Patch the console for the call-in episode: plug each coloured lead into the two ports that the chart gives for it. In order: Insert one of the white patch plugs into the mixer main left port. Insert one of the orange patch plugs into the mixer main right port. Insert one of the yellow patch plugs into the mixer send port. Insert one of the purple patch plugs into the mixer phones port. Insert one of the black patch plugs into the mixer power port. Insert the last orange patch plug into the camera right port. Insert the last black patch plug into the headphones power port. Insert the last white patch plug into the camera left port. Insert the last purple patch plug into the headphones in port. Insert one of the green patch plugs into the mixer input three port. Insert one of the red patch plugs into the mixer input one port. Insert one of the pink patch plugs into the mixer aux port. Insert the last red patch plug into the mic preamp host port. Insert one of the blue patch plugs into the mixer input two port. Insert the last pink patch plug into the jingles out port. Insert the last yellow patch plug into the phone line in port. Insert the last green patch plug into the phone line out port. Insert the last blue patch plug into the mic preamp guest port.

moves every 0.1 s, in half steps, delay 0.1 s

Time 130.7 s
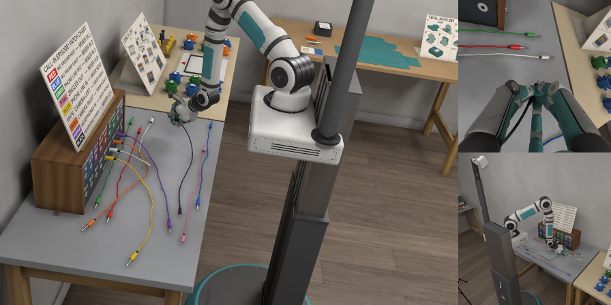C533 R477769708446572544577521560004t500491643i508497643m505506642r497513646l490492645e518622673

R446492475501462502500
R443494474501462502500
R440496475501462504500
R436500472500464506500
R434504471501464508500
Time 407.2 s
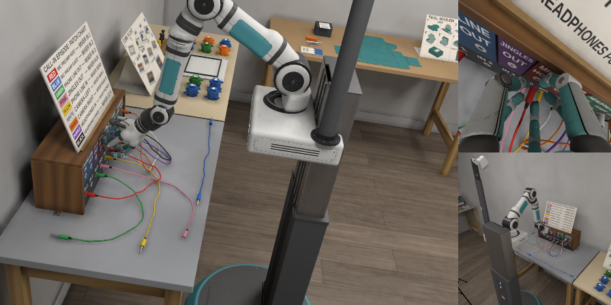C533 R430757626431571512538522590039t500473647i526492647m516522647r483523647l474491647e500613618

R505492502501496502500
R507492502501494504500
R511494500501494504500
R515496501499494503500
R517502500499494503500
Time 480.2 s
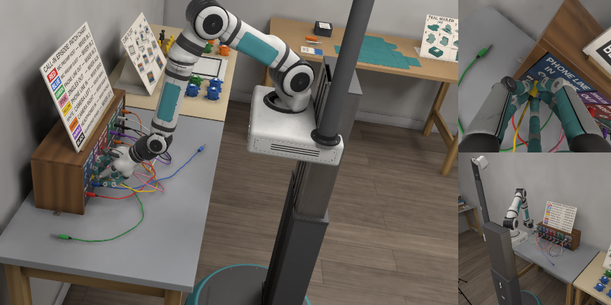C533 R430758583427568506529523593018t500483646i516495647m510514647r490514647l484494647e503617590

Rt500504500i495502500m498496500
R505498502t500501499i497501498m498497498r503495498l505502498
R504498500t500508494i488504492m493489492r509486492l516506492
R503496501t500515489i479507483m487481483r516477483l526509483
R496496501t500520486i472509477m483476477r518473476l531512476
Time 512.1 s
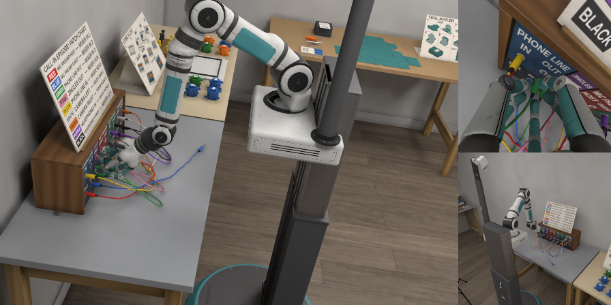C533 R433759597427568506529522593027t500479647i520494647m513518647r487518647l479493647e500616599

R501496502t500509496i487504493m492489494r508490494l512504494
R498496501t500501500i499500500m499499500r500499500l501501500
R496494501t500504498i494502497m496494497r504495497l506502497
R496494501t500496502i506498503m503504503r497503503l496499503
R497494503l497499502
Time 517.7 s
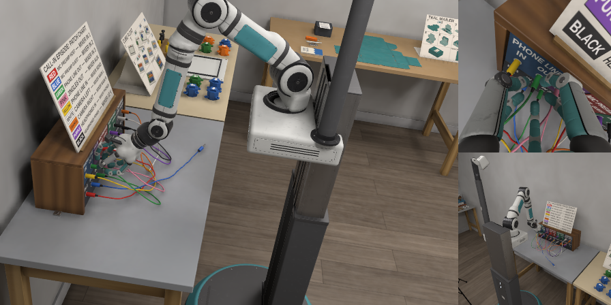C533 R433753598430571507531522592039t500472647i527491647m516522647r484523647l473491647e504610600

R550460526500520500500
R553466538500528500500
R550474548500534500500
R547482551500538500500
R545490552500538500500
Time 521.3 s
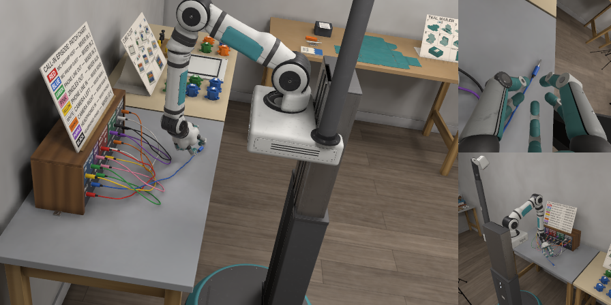C533 R502774673531571563576522439039t500472647i527491647m516522647r484523647l473491647e493628632

R513500523500502500500
R521502539498504501500
R528504552498504501500
R533506560496504501500
R534508562497504503500
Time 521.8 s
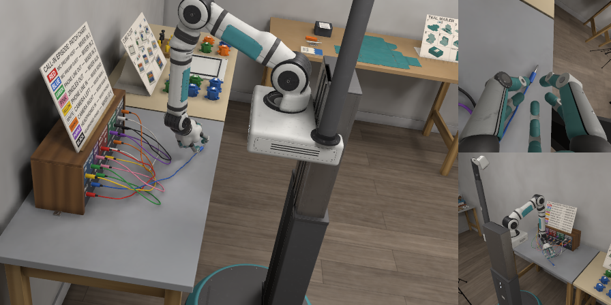C533 R506775682532572562574521437039t500472647i527491647m516522647r484523647l473491647e496629643

R528514552499504503500
R518524532
R507530514500502500500
R503532503
R503528501
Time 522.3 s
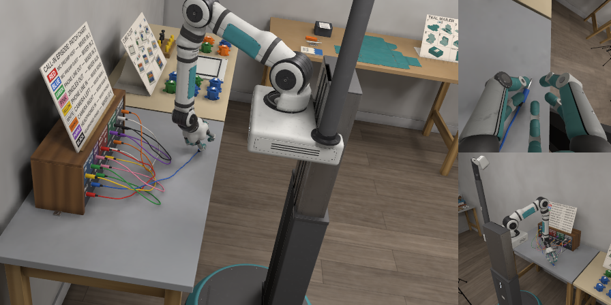C533 R511780692533573560572521434039t500472647i527491647m516522647r484523647l473491647e497633651

R502524499
R502518499
R502514499
hold
hold
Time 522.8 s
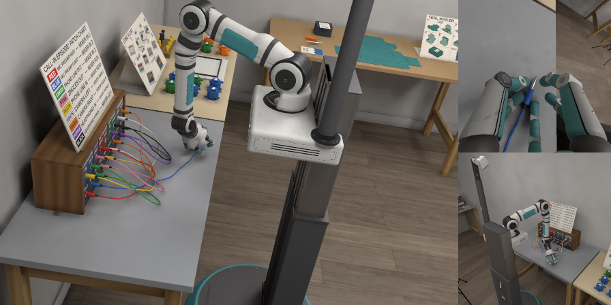C533 R511786692533573560572521434039t500472647i527491647m516522647r484523647l473491647e495639652

R502500499
hold
hold
R502504499500498500500t500504500i496501500m498497500r501497500l503502500
R501508497500496500500t500507500i492503500m496494500r503494500l506503500
R500508496t500510500i490504499m494491500r505492500l509504500
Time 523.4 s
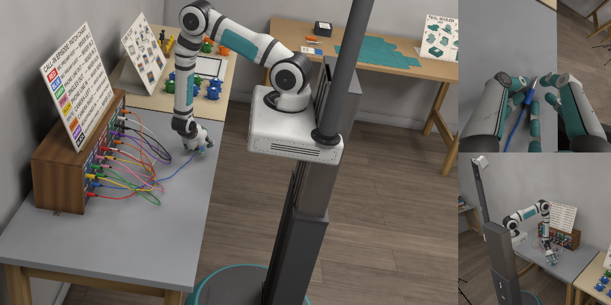C533 R511787691533573560573521435036t500474647i525492647m515522647r486521646l477491646e495640652

R500506496t500511500i488504500m493490500r505491501l509504501
R501506497t500507500i493502499m496494499r499499500l505503500
R501506497t500507497i489503495m494491495r504490495l509505495
R501506497t500515491i478507486m487482486r511480486l521510486
R501504497t500521485i471510477m482476478r516471478l529514477
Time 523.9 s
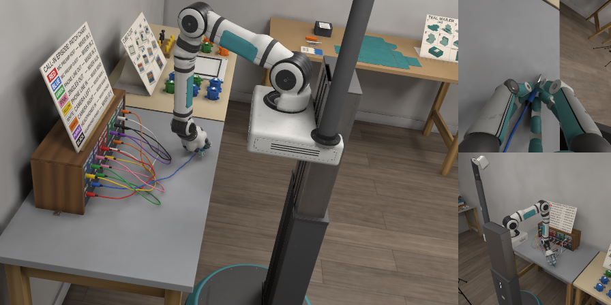C533 R511789690532573560573521435015t500486646i513496646m508511646r493516646l486492647e494641651

Rt500518489i476508482m486480483r514474481l526514480
Rt500513492i481507486m489484487r510477485l521513484
Rt500509495i486505491m492489492r507482489l516511489
Rt500505497i491503495m496493495r503487493l511509493
Rt500502499i496502498m498497498r501490496l506507496
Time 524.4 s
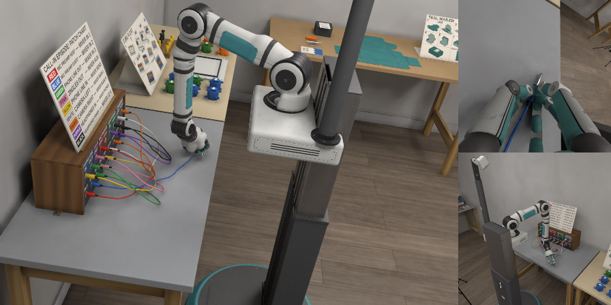C533 R511789690532573560573521435005t500490644i508497643m504507643r496514645l489492645e494642651

Rt500501500i497501499m500499500r499492498l504507498
Rl505507497
Rt500503498i495502497m498497498r501490496l506507496
Rt500505497i493503496m497495497r502489495l508508495
Ri492503495m496494496r503488494l509508494
Rt500506497i491503495m495494496r503487494l510508494
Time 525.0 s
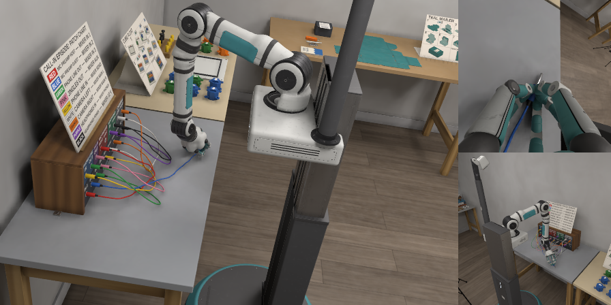C533 R511789690532573560573521435007t500489645i509497645m505507644r496515646l488491646e494642651

Rt500507496i490504494m495493495r504486493l511509493
Rt500501500i498501499m500499500r499493498l503506498
R503498501t500499500i500501500m500500501r498493499l502506499
R503494501r498493498
R502488499500498500500t500501499l503506498
R501480497500496500500m498499499
R500472496500492500500
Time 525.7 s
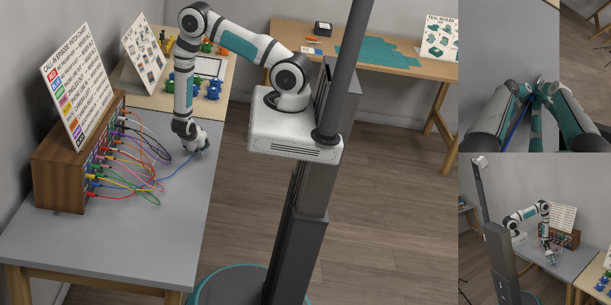C533 R511787690531573561574521436010t500487645i510496645m506509645r494515647l487491647e495639650

R502466493500488500500m499499499
R502462489500482500500
R501460487500476500500r501493497
R502472489500482500500
hold
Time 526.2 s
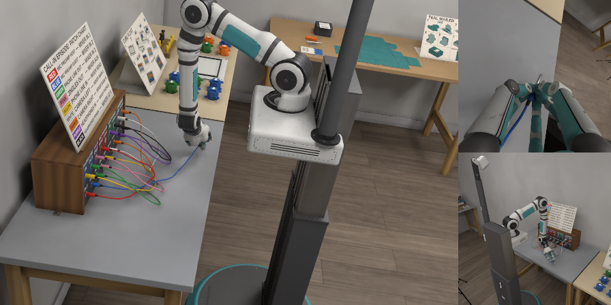C533 R510778687522573565583521448010t500487645i510496645m506509645r494515647l487491647e496632647

hold
hold
hold
R493490494501494502500i497501498m500499499
R484478487501486502500
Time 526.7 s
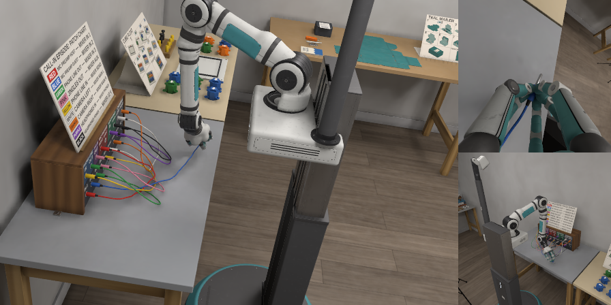C533 R509777687520573565584521451010t500487645i510496645m506509645r494515647l487491647e496630646

R475470479502480499500
R470464477502476499500i498501499
R464460473504472499500
R461458470504468500500
R462458467504466500500
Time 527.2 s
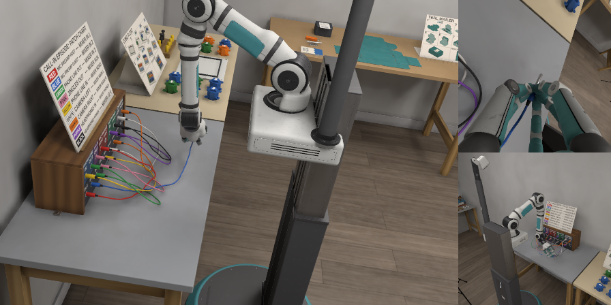C533 R501769681507571570593522469010t500487645i510496645m506509645r494515647l487491647e497623639

R462460467503466501500
R463462469503466501500
R465464470504466500500
R465466470504466500500
R467468469504466500500
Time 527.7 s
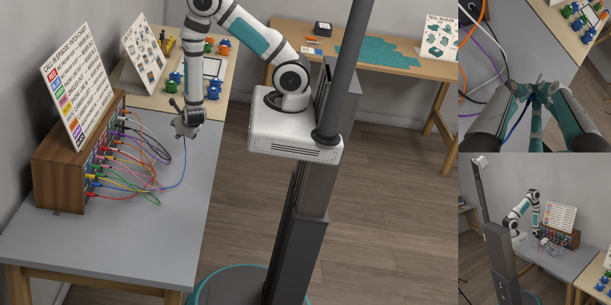C533 R490759672484569571597522500010t500487645i510496645m506509645r494515647l487491647e500615629

R468470471503466501500
R471472473503464503500
R471474473503464503500
R471478473503466501500
R468480471503466501500
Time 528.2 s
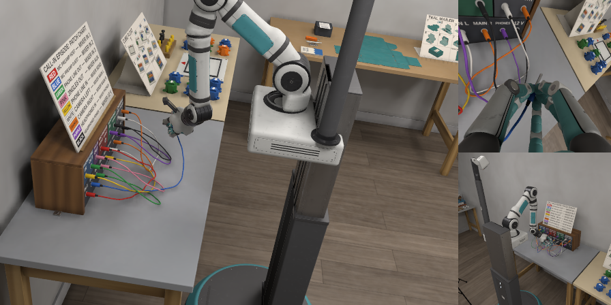C533 R480751663459566563591523535010t500487645i510496645m506509645r494515647l487491647e504608624

R470482471501466504500
R470484471501464504500
R471486473501464502500
R471488473501464502500
R471490473501466502500
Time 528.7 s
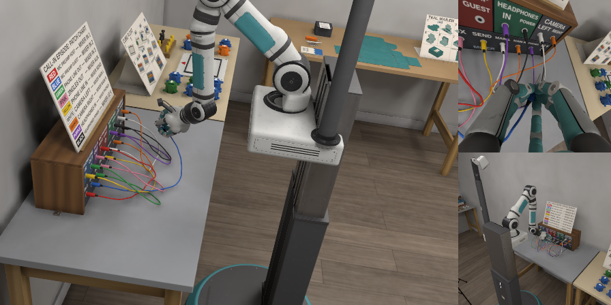C533 R470747654440564548575523562010t500487645i510496645m506509645r494515647l487491647e506605625

R471494473501466502500
R468494471500464500500
R464496471498464501500
R462496472497464499500
R455500472499466496500
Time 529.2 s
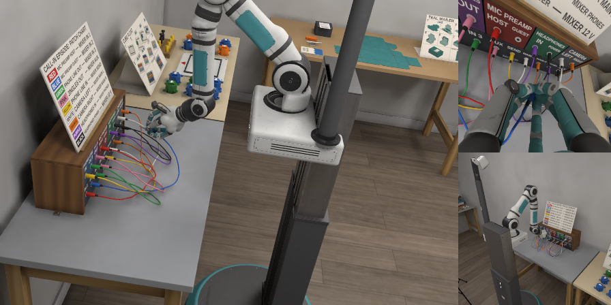C533 R460746646428564526551523583010t500488645i510496645m506509645r494515647l487491647e508604629

R447502473497468493500
R435512475497470491500
R428522480496476489500
R436532489497484491500
R449534495498492494500
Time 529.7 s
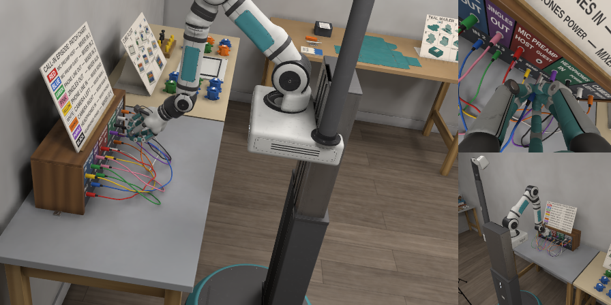C533 R445750639429570509533522592010t500488645i510496645m506509645r494515647l487491647e507605630

R464530501499496498500
R475522503
R488512502
hold
hold
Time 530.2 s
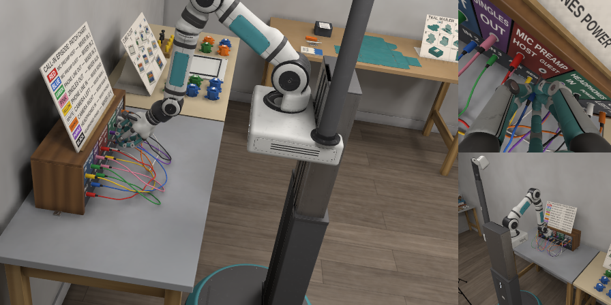C533 R437757639430571507531522593010t500488645i510496645m506509645r494515647l487491647e502612631

hold
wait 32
R498498501499502498500
R494498500499504496500
R490498502
R490498502
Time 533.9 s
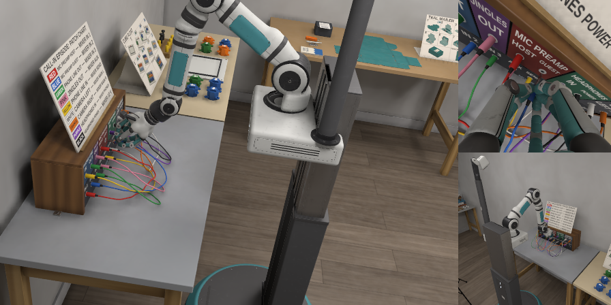C533 R436757639432572507533522592010t500488645i510496645m506509645r494515647l487491647e502612630

R490498502
R488498502
R488498502
R488498502
hold
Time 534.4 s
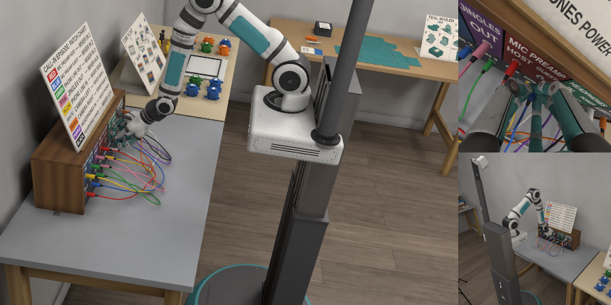C533 R432757639432573507533522592010t500488645i510496645m506509645r494515647l487491647e501613630

hold
Rr500492497
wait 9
Rt500501500i499501500m500499500r500494498l504505498
Rt500495501i505499501m504505501r497499499l498503499
Rt500488501i513496501m508511501r493505499l491501499
Rt500486501i515495501m510513502r491507500l488500500
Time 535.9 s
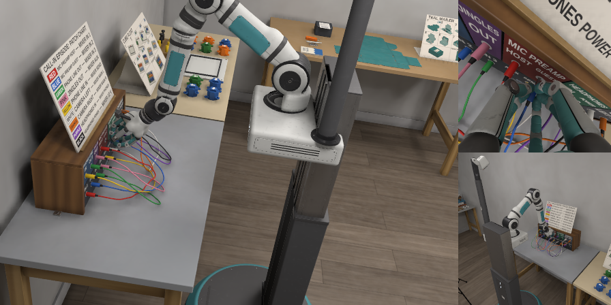C533 R432757639432573507533522592018t500483646i514495646m509512645r492517647l484492647e501613630

Rr491506500l488500500
Rr492505500l490499500
Rm502502500r497502500l497499500
Rr499500500
Rr501499501
R501496502r501499500l501500500
R501494502501498502500
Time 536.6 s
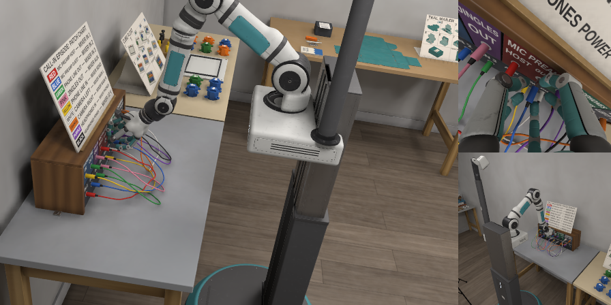C533 R432757639432573507533522592039t500473647i526491647m516522647r483523647l473491647e501613630

R503494501501498504500
R504494500
R506490500500498504500
R510490498
R513494500501498504500
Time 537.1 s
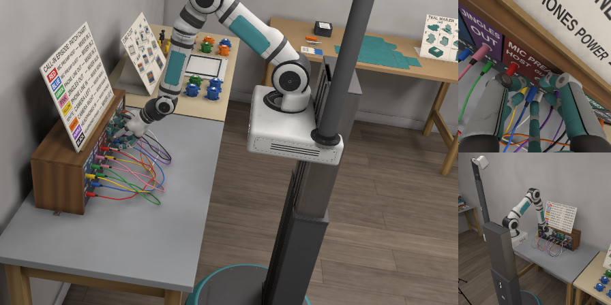C533 R432755639429570507531522593039t500473647i526491647m516522647r484522646l473491647e502612631

R515500499501498504500
R517506500500498504500
R513510501500500504500
R509512501
R504510500
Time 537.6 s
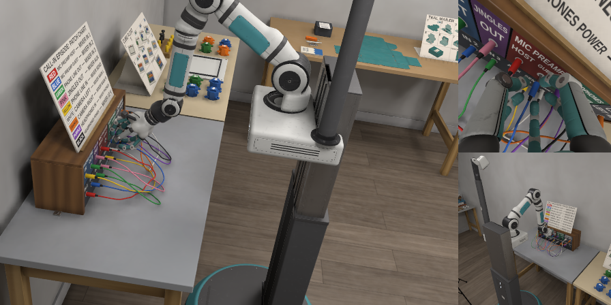C533 R435757639427568506529523593039t500473647i526491647m516522647r484522646l473491647e501614631

R503504501
hold
hold
R504500500t500504500i497501500m498498500r502498500l503501500
R504502500t500506500i495502500m497496500r503497500l505502500
R504502500i495502500r503497500
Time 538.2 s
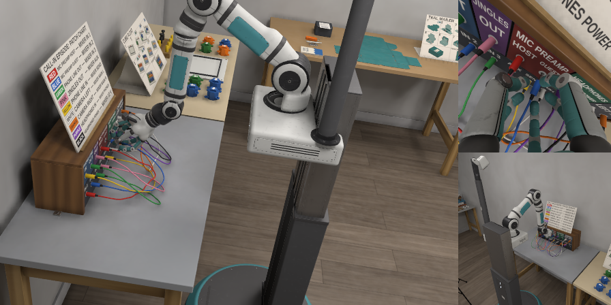C533 R436758639427568506529523593036t500475647i525492647m516522647r484521646l474491647e500615631

R504502500t500505500i495502500m497496500r503496500l505502500
R507502502i496501500m497496500r503496500l505502500
Rt500501500i498501500m499499500r500499500l501500500
R503498501t500506498i492503497m495494497r504494497l507502497
R499496503t500501500i499500500m499499500r501498500l502500500
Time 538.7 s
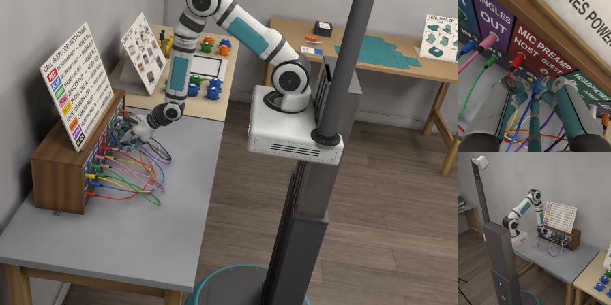C533 R436759639427568506529523593025t500480647i519494647m512517647r488517647l480494647e500616632

R496494501
R496494501i502499501m501501501l499500501
R499494503
R499494503t500499500
hold
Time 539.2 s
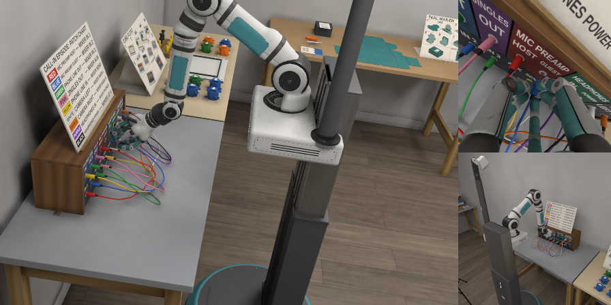C533 R435758639427568506529523593021t500482647i518494647m511515646r489515647l482494646e500615632

hold
hold
Rt500504500i497501500m498497500r502497500l503501500
R504496500t500505500i495502500m497496500r503496500l504501500
R507496502499500498500t500505500r503496500l504501500
Rt500505500i495502500m497496500r500500499l500500499
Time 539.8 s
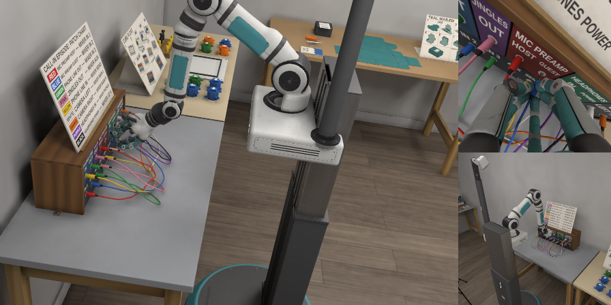C533 R435757639427568506529523593016t500485647i515495647m509513647r490514647l484494647e500615631

R504498500t500503499i496501498m498497498r503496498l504502498
Rt500509495i487504492m492489492r508487492l514505492
R501498502t500515489i479507483m487482484r514479484l523509484
R496498501t500518488i475508481m485479482r516476481l526510481
R494498502t500512492i482506488m490485489r510482487l518509488
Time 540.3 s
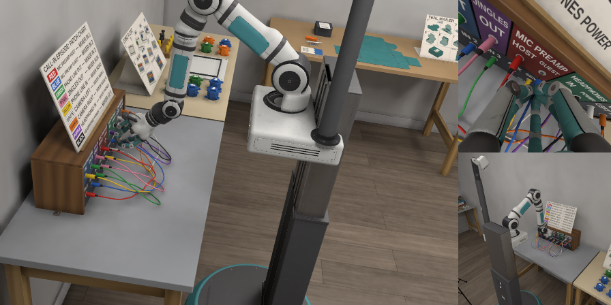C533 R436757639428569506529523593005t500490644i509497644m505508644r494511645l490494644e501614632

R490500502499500498500t500513492i480506486m489483487r512480485l520510486
Rt500516489i477507483m487481483r514477481l523511482
Rt500518488i475508480m486479480r515475478l526512479
Rt500518487i474508479m485478479r516475477l527512478
Rm486478480r516475478l526512479
Rt500517488i475508480m486479480
R493500503m486479481r515476479
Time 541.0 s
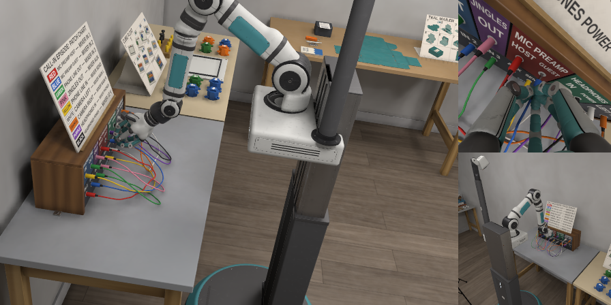C533 R435757639428569506530523593003t500492644i509498644m504508644r495511645l490494645e501614631

R488500502t500516489i476507481l525512480
R484500504m486480482r514476480
R482500503m487480482
R478498504i476507482
R472496504r515477480
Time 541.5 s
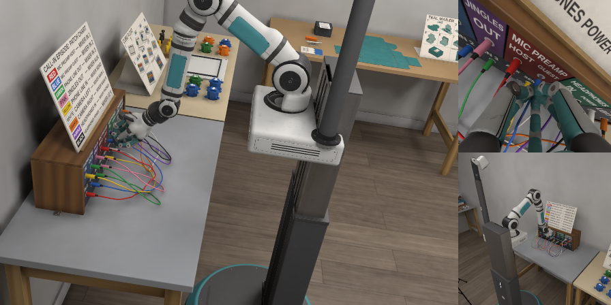C533 R433758639429570506530522593003t500492644i508498643m504507644r494511645l490494645e500615631

R472498504t500515490i477507483m487481483l524511481
R478498504
R484498504
R484498504501500502500r515477481
Ri478507483
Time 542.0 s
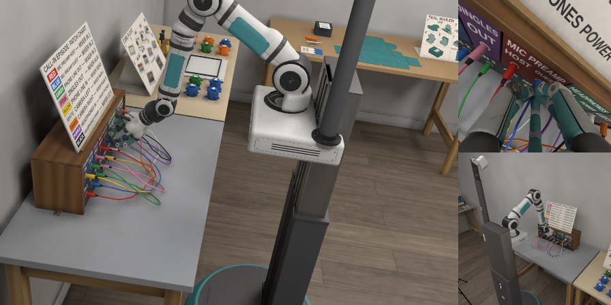C533 R430758640429570506530522593003t500492644i508498644m504507644r494511645l490494645e500615631

Rt500514490m488481484
R486498503i478506484m488482484r514478481l523511482
R490498502t500506494i487504490m493489490r509485487l515508488
R496498501t500492500i504498499m504503499r498500497l498502497
Rt500485502i516494503m511514503r491510501l486498501
R498496501t500483503i517494503m512514504r489512502l484498502
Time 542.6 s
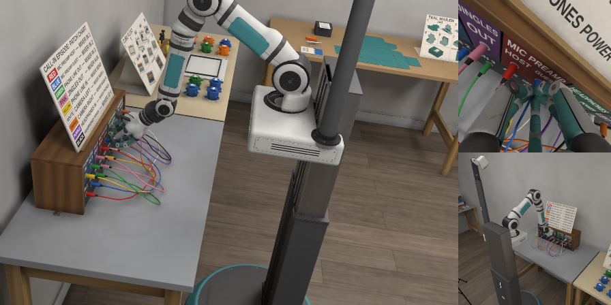C533 R430758640429570506530522593012t500486643i512496643m507510643r492513644l486493644e500615631

R503496501t500487503r489512503l483498503
R507498502r494506501l491498501
R505498502500500500500i506498501r499501500l498499500
R504498500i505499502m500501500
R506498500499500498500i505499502m500501500
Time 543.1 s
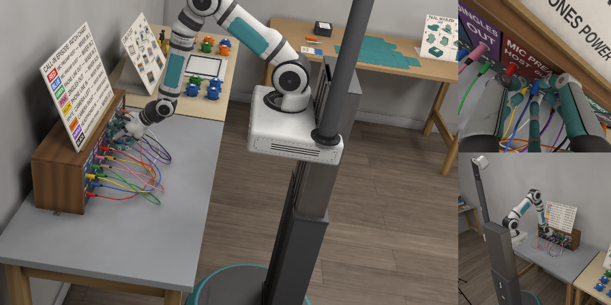C533 R431758640428570506530522593039t500473646i525492646m516522647r483523647l473491646e500615631

R508498499
R511498500
R511498500i499500500
Ri498500499
R503498501499500498500
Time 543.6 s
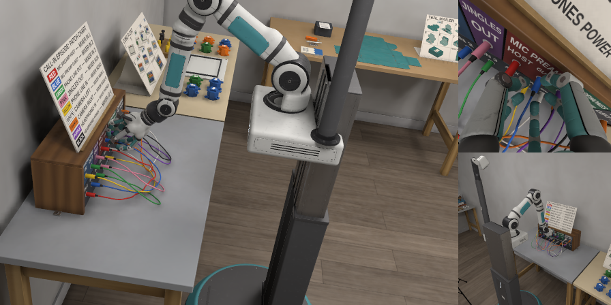C533 R432758639429570506530522593039t500473647i528491647m516522647r483522646l473491646e500614631

hold
R503498501
hold
hold
R509488501t500496500i503499500m502503500r498503500l497499500
R517476500t500492500i506498500m504506500r496506500l494498500
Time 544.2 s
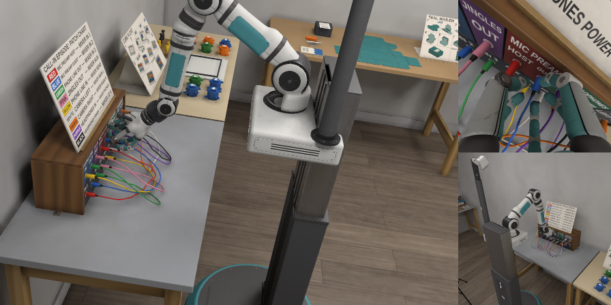C533 R432757639430571506530522593039t500473647i527491647m516522647r483522646l473491646e501613631

R525462499t500489500i510497500m506508500r494508500l491497500
R535452498t500489500i511497500m507510500r493510500l489497500
R544440499t500489500i511497500m507510500r493510500l489496500
R551432498
R554424497i505498500
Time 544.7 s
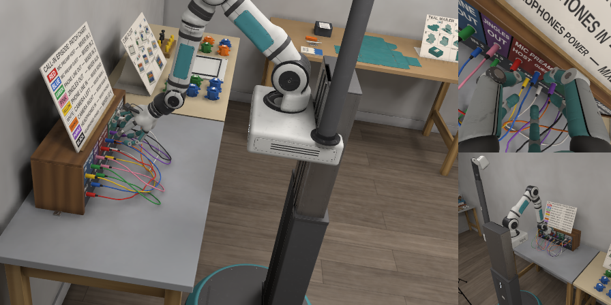C533 R440747639430571506530522593065t500459647i538488647m523532647r476532646l462488646e508604630

R556420496
R552426498
R546436498
R535450498
R525462499
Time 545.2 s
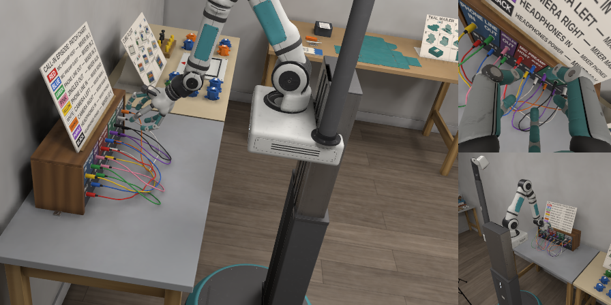C533 R454727638429571506530522593074t500455647i543486647m526537647r473536646l458486646e532585627

R515478501
hold
hold
hold
hold
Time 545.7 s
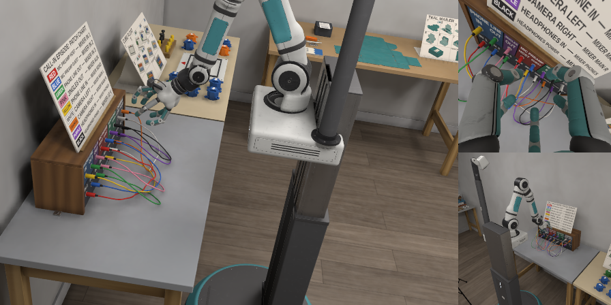C533 R457723637430571506530522593074t500455647i543486647m526537647r473536646l458486646e535583626

hold
hold
hold
hold
hold
